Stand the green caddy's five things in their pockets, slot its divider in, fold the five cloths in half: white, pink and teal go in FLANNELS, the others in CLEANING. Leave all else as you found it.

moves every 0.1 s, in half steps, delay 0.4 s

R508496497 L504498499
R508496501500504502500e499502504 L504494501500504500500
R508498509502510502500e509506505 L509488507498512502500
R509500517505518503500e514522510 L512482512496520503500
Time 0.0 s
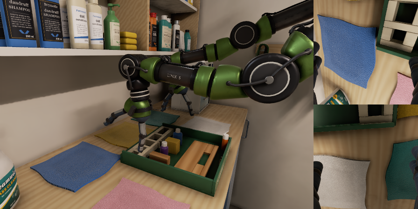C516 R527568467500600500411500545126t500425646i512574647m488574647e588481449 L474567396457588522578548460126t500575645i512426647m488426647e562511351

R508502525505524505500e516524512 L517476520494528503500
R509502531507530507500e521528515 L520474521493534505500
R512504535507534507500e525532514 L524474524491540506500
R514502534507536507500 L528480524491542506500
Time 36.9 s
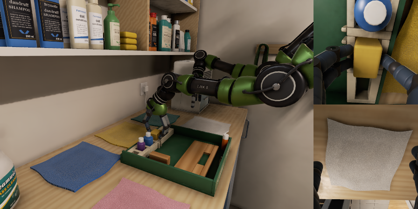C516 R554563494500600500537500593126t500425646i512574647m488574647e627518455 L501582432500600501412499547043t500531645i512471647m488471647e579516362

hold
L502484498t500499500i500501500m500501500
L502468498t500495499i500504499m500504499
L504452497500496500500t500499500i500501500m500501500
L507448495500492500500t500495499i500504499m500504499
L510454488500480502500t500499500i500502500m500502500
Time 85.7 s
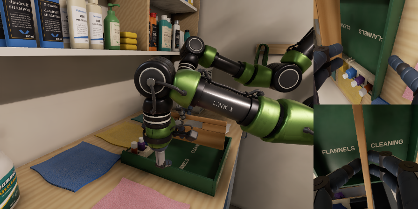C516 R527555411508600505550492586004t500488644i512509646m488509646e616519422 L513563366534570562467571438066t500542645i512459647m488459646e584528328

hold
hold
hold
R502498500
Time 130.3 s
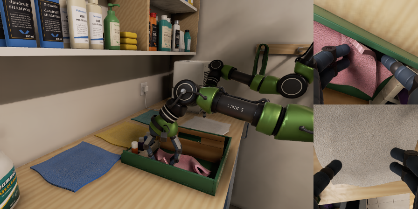C516 R570575485500600499557501582071t500455645i512544647m488543646e645529442 L507584385500600499401501512046t500532645i512469646m488468647e597532336

Lt500495500m500506500
Lt500495500i500505500m500505500
L502500500t500495500i500505500m500505500
Lt500495500i500505500m500505500
Lt500495500i500505500m500505500
Lt500495500i500505500m500505500
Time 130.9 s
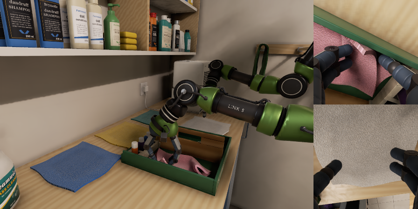C516 R570575485500600499557501582071t500455645i512544647m488543646e645529442 L507584385500600500401500512035t500527645i512473646m488475647e598532336

Lt500495500i500505500m500505500
Lt500495500i500505500m500505500
Lt500495500i500505500m500505500
Lt500495500i500505500m500505500
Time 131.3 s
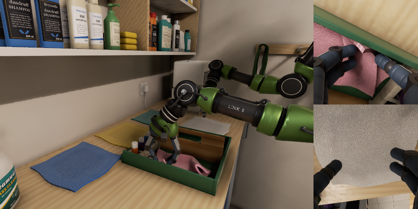C516 R570575485500600499557501582071t500455645i512544647m488543646e645529442 L507584385500600500401500512024t500521645i512479646m488481646e598532336

Lt500495500i500505500m500505500
Lt500495500i500505500m500505500
Lt500495500i500505500m500505500
Lt500495500i500505500m500505500
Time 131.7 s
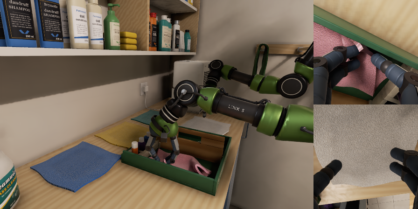C516 R570575485500600499557501582071t500455645i512544647m488543646e645529442 L507584385500600500401500512012t500515646i512485647m488486647e598532336

Lt500495500i500505500m500505500
Lt500494500i500506500m500505500
Lt500494500i500506500m500506500
Lt500494499i500506499
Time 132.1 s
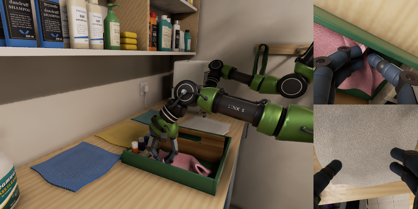C516 R570575485500600499557501582071t500455645i512544647m488543646e645529442 L507584385500600500401500512002t500510646i512490647m488492647e598532336

Lt500495498i500504498m500504498
Lt500490495i500508496m500508496
Lt500485493i500511495m500511495
Lt500485492i500512495m500512494
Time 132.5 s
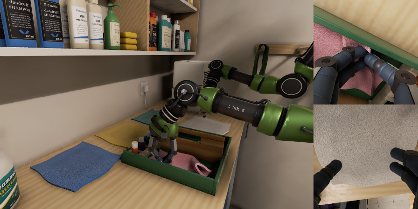C516 R570575485500600499557501582071t500455645i512544647m488543646e645529442 L507584385500600500401500512000t500505647i512495647m488496648e598532336

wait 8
L509486503500506500500
L515474506500514500500
L524470512500522502500
L530476513502526502500
L539488516502532500500m500511495
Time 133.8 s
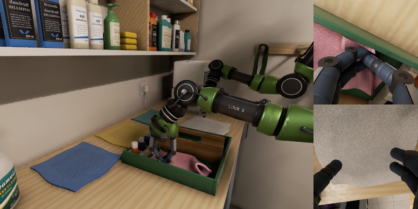C516 R570575485500600499557501582071t500455645i512544647m488543646e645529442 L507584385500600500401500513000t500503646i512497647m488497647e598532336

L541494518500534500500
L543500515500534500500
L539500514500530500500t500503500i500499500m500499500
L532500509502524500500
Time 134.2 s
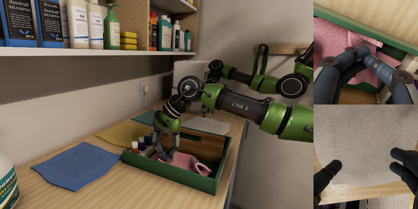C516 R570575485500600499557501582071t500455645i512544647m488543646e645529442 L512580387499600501404499526000t500502645i512497647m488497647e601533334

L525500506500518500500m500499500
L517500503500512500500t500499500
Lt500498499i500501499m500501499
hold
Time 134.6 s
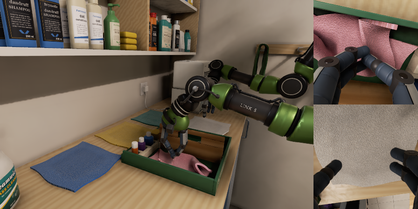C516 R570575485500600499557501582071t500455645i512544647m488543646e645529442 L518580390499600501409499542000t500504646i512497647m488497647e605534332

hold
hold
Lt500498499
Li500502499m500502499
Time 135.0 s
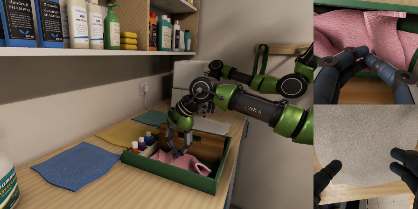C516 R570575485500600499557501582071t500455645i512544647m488543646e645529442 L520580391499600501412499548000t500505645i512496646m488496646e606534331

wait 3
L502502500
L504504501
L505508503500498500500
L505508505
L505510505
L505510507
L505510507500498500500
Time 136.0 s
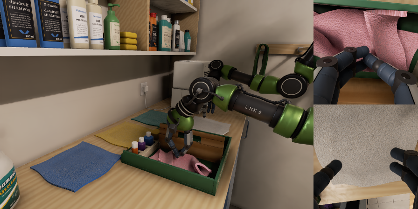C516 R570575485500600499557501582071t500455645i512544647m488543646e645529442 L520581391499600501412499548000t500505645i512496646m488496646e606534331

L505510507
L505508507
L507510507502498500500
L507508507
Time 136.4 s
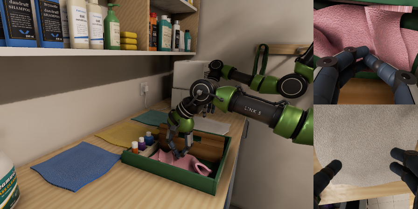C516 R570575485500600499557501582071t500455645i512544647m488543646e645529442 L521583392500600500412499547000t500505645i512496646m488496646e606534332

L507510507t500493499i500504499m500505499
L506508509500500500500t500489496i500508497m500509497
L506508509t500485493i500511495m500512495
L506506509i500511495
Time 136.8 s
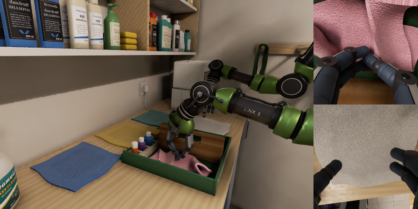C516 R570575485500600499557501582071t500455645i512544647m488543646e645529442 L522584393500600501411499546000t500505645i512496646m488496646e606534332

L508506509
L508504511
L508504513
L508502513
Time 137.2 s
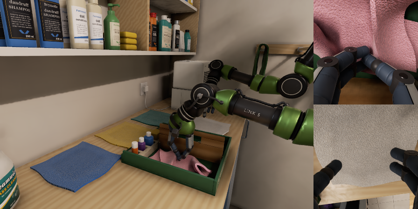C516 R570575485500600499557501582071t500455645i512544647m488543646e645529442 L523586395500600501411500546000t500502645i512497646m488498647e606534333

L508502511
L508502509
L506502509
L505502507
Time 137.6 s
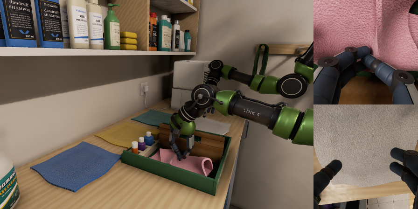C516 R570575485500600499557501582071t500455645i512544647m488543646e645529442 L524587397500600501411500546000t500502645i512497646m488498647e606534333

hold
hold
hold
hold
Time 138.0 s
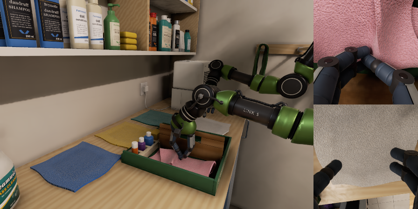C516 R570575485500600499557501582071t500455645i512544647m488543646e645529442 L525587399500600501411499546000t500502645i512497646m488498647e606533334

L500484498
L497468494
L488450490500496500500
L479442481500490500500m500511495
L463444470498486500500
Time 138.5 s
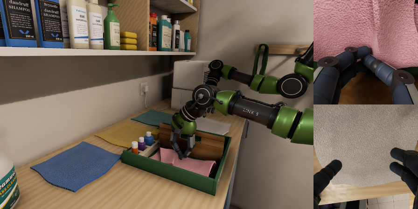C516 R570575485500600499557501582071t500455645i512544647m488543646e645529442 L525586399500600501411500546000t500502645i512497646m488498647e606533334

L449452460498482500500
L442466455500484500500t500503500i500499500m500498500
L444478456500486500500
L456488463500490500500t500502500
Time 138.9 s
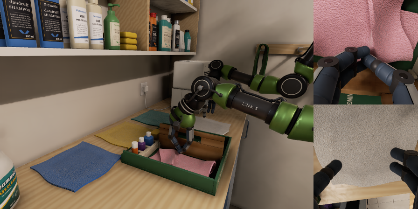C516 R570575485500600499557501582071t500455645i512544647m488543646e645529442 L521579397500600501409499542000t500502645i512497646m488498647e604533334

L465494471500492500500t500499499i500501499m500501499
L479496481
Lt500498499m500502499
Li500502499
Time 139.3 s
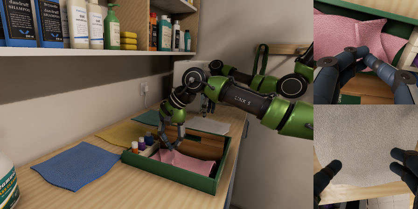C516 R570575485500600499557501582071t500455645i512544647m488543646e645529442 L512574390500600500406500534000t500505645i512496646m488496647e599532336

Lt500498499
Li500502500
hold
hold
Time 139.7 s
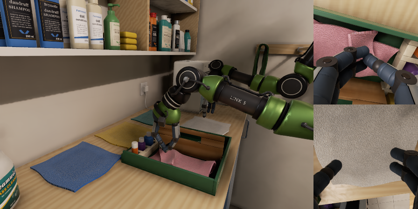C516 R570575485500600499557501582071t500455645i512544647m488543646e645529442 L509574388500600501405500533000t500504645i512497647m488496646e598532336

Lt500498500
hold
hold
Lt500499500i500501500m500501500
hold
Lm500501500
Lt500500499i500500499m500501500
Lt500500499
hold
Lt500498499i500501499m500501499
Li500502500m500502499
hold
Lt500498499
hold
Lt500498500
Lm500501499
hold
Lt500499500i500500499m500501500
Lm500501500
Lm500501500
Li500501500
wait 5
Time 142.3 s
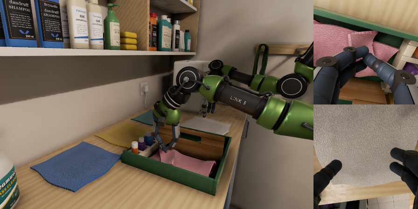C516 R570575485500600499557501582071t500455645i512544647m488543646e645529442 L509574388500600501405500533000t500504645i512496647m488496647e598532336

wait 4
L501504506501502504500
L498512514503506508500
L496522527504510514500
L494528535507514519500
L494532541510516523500
L494532541510518523500
L495526533509514519500
L496520525506510513500
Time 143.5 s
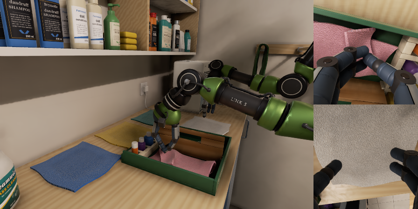C516 R570575485500600499557501582071t500455645i512544647m488543646e645529442 L508577392494600503407493537000t500504645i512496647m488496647e599532336

L498512512503506508500
hold
hold
hold
